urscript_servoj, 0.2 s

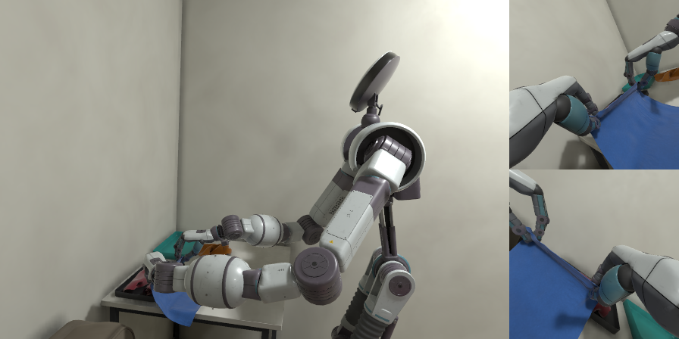R joints 36 9 -44 91 -18 -51 46, 766 88 109, 46 7 -88, 87 14 47, 0, tips 20 49 152, 27 65 155, 6 64 154. L joints 41 45 -36 72 125 -37 -72, 785 298 117, 33 -49 -81, -64 51 -57, 0, tips 22 -49 153, 30 -67 154, 6 -61 154. Torso joints 553. Base. Camera 266 1400 704, 16 -98 -14, -98 -17 6
servoj([0.6219, 0.1573, -0.7597, 1.5860, -0.3174, -0.8926, 0.8023]) # right
rq_move(255) # right
set_thumb([0.020, 0.049, 0.152]) # right
set_index([0.027, 0.065, 0.155]) # right
set_middle([0.006, 0.064, 0.154]) # right
servoj([0.7114, 0.7778, -0.6306, 1.2543, 2.1805, -0.6441, -1.2583]) # left
rq_move(255) # left
set_thumb([0.022, -0.049, 0.153]) # left
set_index([0.030, -0.067, 0.154]) # left
set_middle([0.006, -0.061, 0.154]) # left
set_torso([0.553])
set_base([0.000, 0.000, 0.0000])

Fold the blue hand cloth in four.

servoj([0.6358, 0.1548, -0.7552, 1.5660, -0.3070, -0.8817, 0.7980]) # right
set_thumb([0.024, 0.070, 0.144]) # right
set_index([0.029, 0.049, 0.148]) # right
set_middle([0.006, 0.057, 0.151]) # right
servoj([0.7363, 0.7527, -0.6325, 1.2115, 2.1695, -0.6594, -1.2651]) # left
set_thumb([0.024, -0.072, 0.144]) # left
set_index([0.029, -0.053, 0.148]) # left
set_middle([0.007, -0.054, 0.151]) # left
set_base([0.000, 0.000, 0.0001])
